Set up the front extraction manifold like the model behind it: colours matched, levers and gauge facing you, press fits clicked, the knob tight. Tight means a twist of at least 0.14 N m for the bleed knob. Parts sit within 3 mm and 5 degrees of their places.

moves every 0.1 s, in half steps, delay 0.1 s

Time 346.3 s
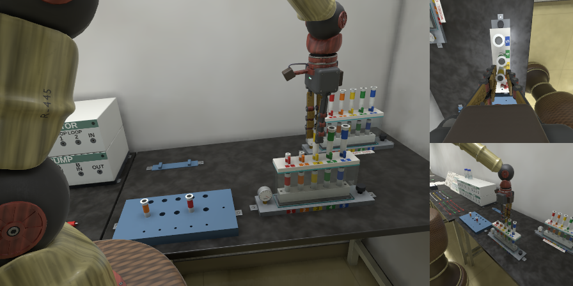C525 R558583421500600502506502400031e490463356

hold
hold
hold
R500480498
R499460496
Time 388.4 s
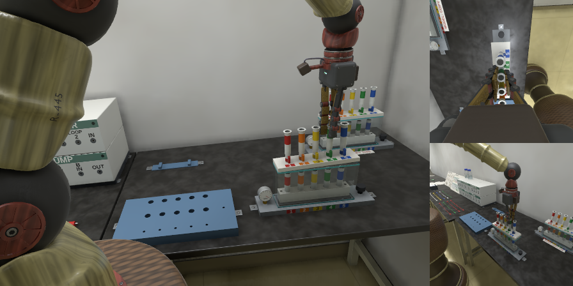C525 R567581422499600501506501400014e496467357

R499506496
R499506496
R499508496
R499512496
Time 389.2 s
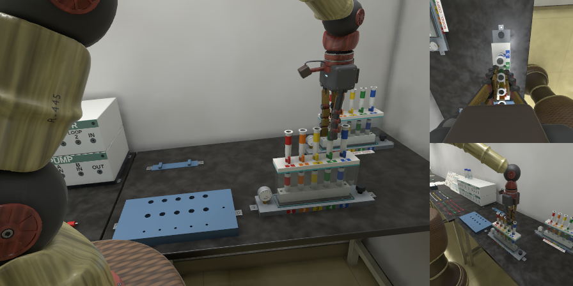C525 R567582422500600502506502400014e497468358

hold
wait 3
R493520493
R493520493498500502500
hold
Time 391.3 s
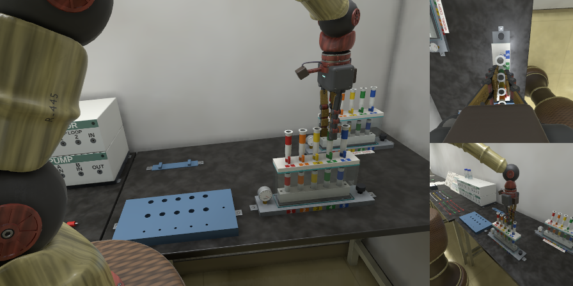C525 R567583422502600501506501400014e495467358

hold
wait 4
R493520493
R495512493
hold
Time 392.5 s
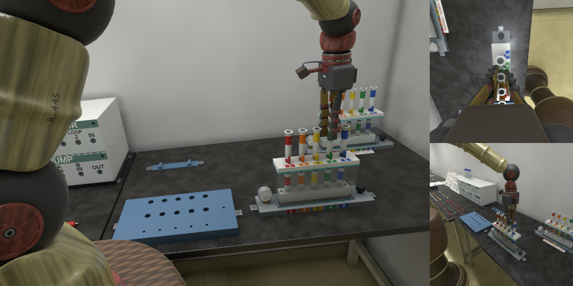C525 R567582422502600501506501400014e495467358

R495506493
R495502493
R495500493
hold
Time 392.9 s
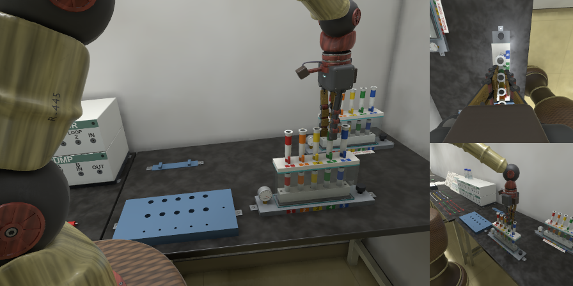C525 R567582421502600501506501400014e495466357

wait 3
R495500497
hold
R497500496
R497502496500500500521
hold
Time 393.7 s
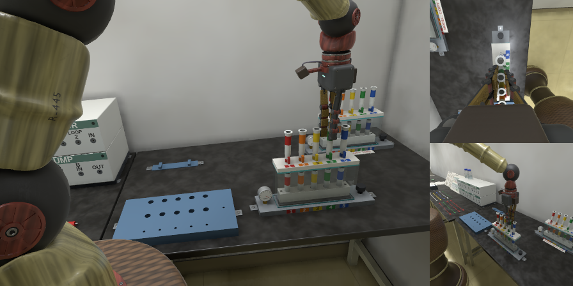C525 R567582421502600501506500400014e495466357

hold
hold
hold
hold
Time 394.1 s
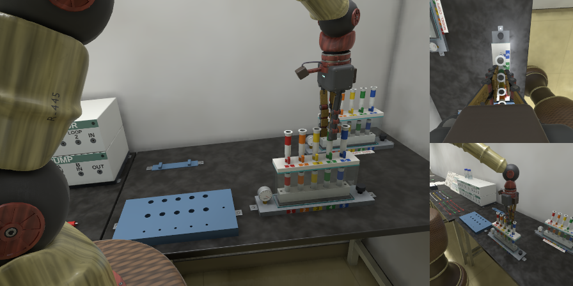C525 R567583421502600501506500400018e495467357

hold
hold
hold
hold
hold
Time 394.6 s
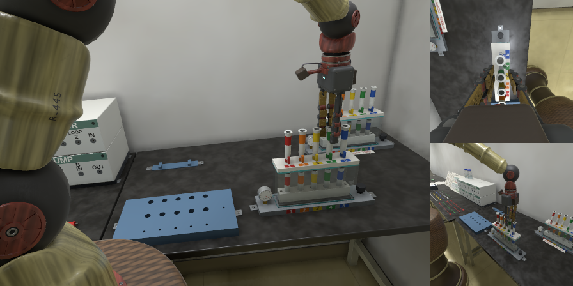C525 R567583421502600500506500400035e495467357

R500480498
R499460496
R499434492
R497420482
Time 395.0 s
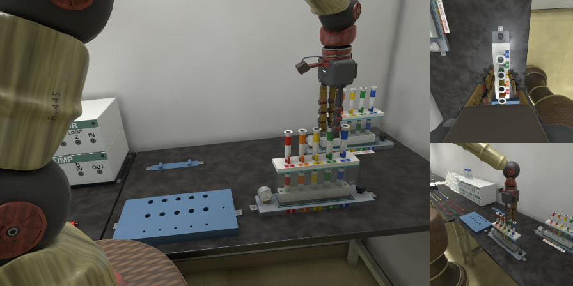C525 R567576421502600501506500400035e493464356

R499426460
R501442437500500502540
R502460431500500502540
R504470438500500500540
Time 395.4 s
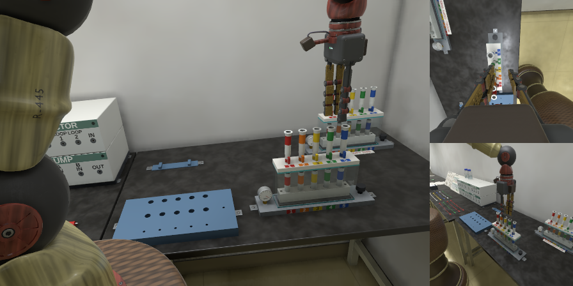C525 R567563410501600501507501400035e489456347

R501480457498500500540
R500486476498500500540
R500494488498500500540
R499496494500500500540
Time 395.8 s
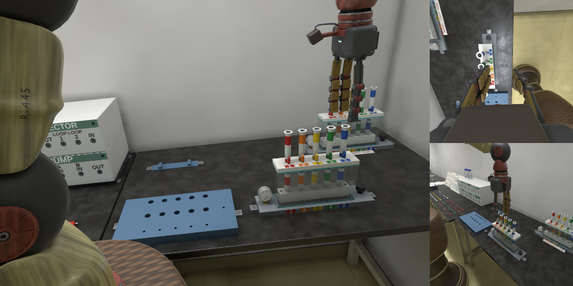C525 R568561404501600501507501400065e488454344

R499496496500500500540
R499494496500500500540
R499496496500500500540
R497496496500500500540
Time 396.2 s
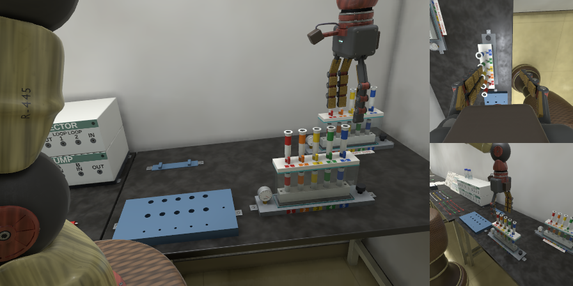C525 R568561404501600501507501400100e488454344

hold
hold
hold
hold
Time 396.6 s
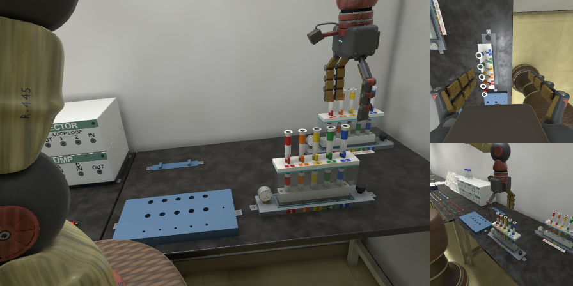C525 R568561404501600501507500400131e488454344

hold
hold
hold
hold
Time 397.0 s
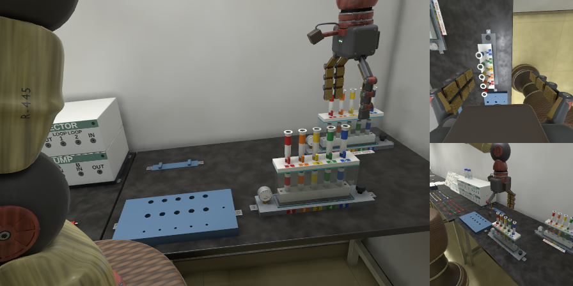C525 R568561404501600501507500400131e488454344

hold
hold
hold
hold
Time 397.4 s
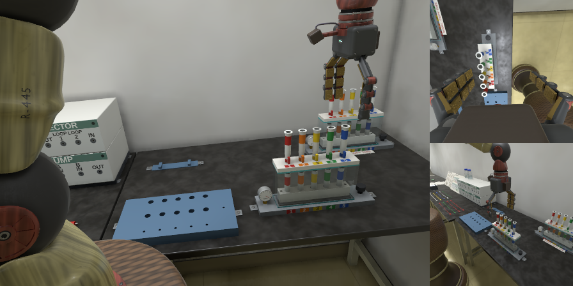C525 R568561404501600501507500400131e488454344

done
